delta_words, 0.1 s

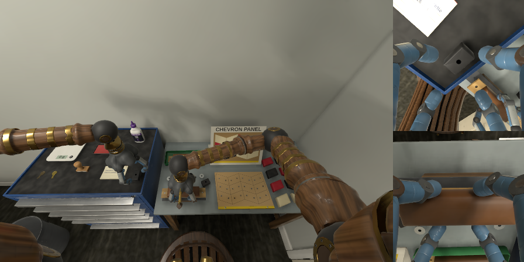R -69 778 277, 0 100 0, -70 0 71, 72, tips 0 -46 178, 44 -3 177, -2 46 177, -46 4 177. L -319 643 332, 1 100 0, -2 0 100, 83, tips 0 51 179, 51 0 178, 0 -51 179, -51 0 179. Base. Camera 886, 0 73 68, 100 0 0

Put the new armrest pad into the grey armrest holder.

R down 10 close 15t500505498i493504498m502493498r507497498 L right 0t500500500i500500500m500500500r500500500 B500500500
